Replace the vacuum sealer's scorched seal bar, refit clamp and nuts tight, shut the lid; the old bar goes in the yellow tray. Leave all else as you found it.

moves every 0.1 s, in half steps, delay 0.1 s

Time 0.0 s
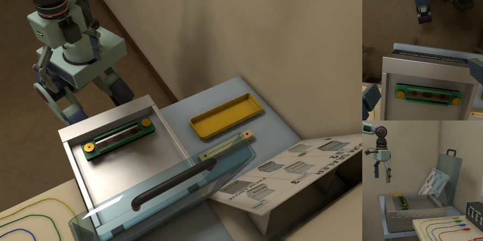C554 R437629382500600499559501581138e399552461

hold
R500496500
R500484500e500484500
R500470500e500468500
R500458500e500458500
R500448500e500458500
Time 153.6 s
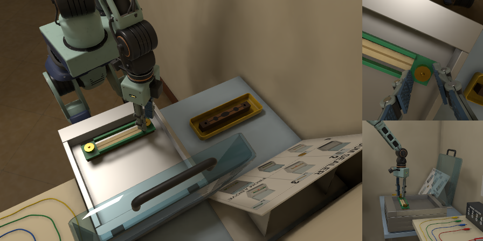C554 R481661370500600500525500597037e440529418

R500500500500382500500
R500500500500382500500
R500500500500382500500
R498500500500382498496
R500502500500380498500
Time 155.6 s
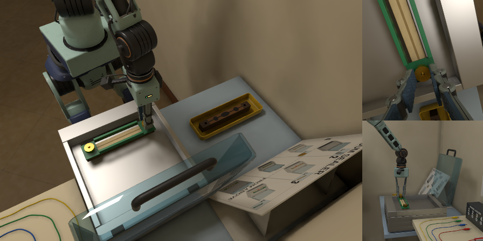C554 R481661369500600500463500593025e437530415

R500500500500598500500
R500500500500598502500
R500502500502598502500
R500502500500598500500
R500502500500598500500
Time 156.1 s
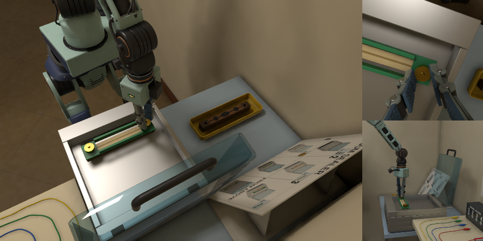C554 R481661370500600500551500586025e440529417

R500502500500600500500
R500502500500598502500
R500502500500598502500
R500502500500598502500
R500502498500596502500
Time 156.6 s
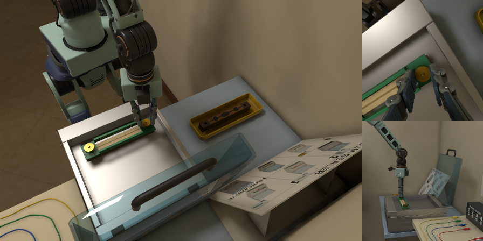C554 R481661370500600500599500511025e443529420

R500502498500584502500
R498502500500570502500
R498502500500566502500
R498502500500564502500
R498502500500562502500
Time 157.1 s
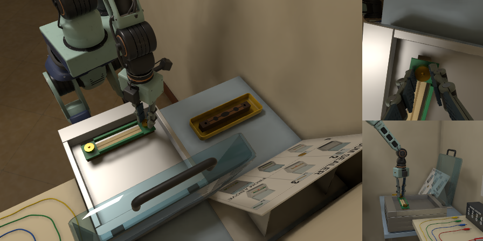C554 R481661370500600500582500442025e446529422

R498502500500564502500
R498502500500564502500
R498502500500564502500
R498502500502562502500
R498502500502560502500
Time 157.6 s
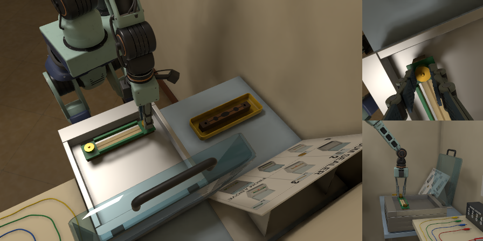C554 R481661370501600500535499406025e448529423

R498502500500546502500
R498502500500530502500
R498502500500524502500
R498502500500522502500
R500500500500496500500
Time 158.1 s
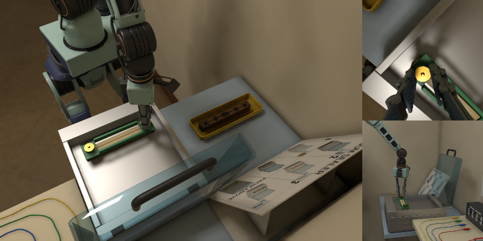C554 R481661370500600500501500400025e449529424

hold
hold
hold
hold
R500500500500514500500
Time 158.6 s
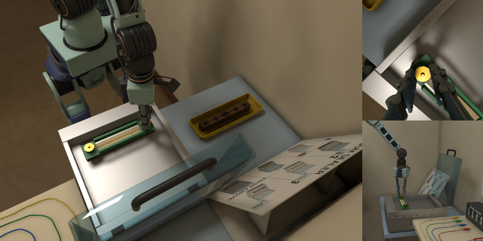C554 R481661370500600500504500400025e449529424

R500500500500528500500
R500500500500524500500
hold
hold
R500500500500502500513
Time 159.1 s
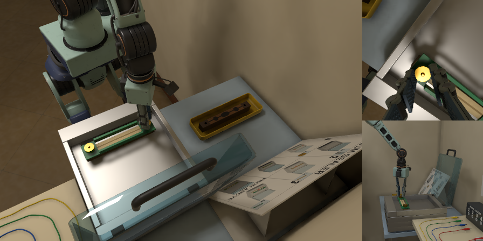C554 R481661370500600500491500400025e450529425

hold
hold
R500498500
R500496500
R500478496500498500500
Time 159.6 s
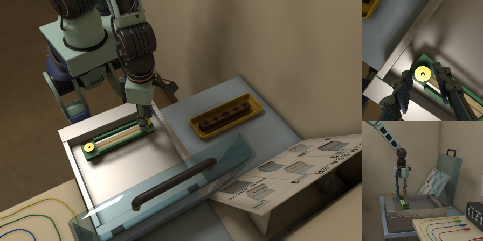C554 R481661370500600500490500401038e450529425

R501458488500496500500
R504444474498490498500
R505440458496484498500
R507430442494480498500
R508422432494478498500
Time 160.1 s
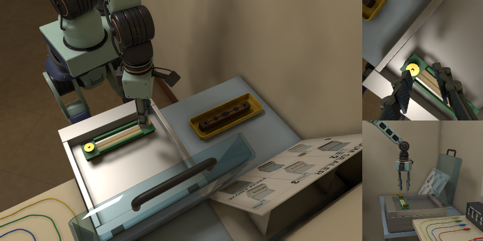C554 R482647363502600497499497400038e445528427

R510418431492476497500
R510418429490476495497
R510418431488478495500
R510416431486480495500
R510416433483482493500
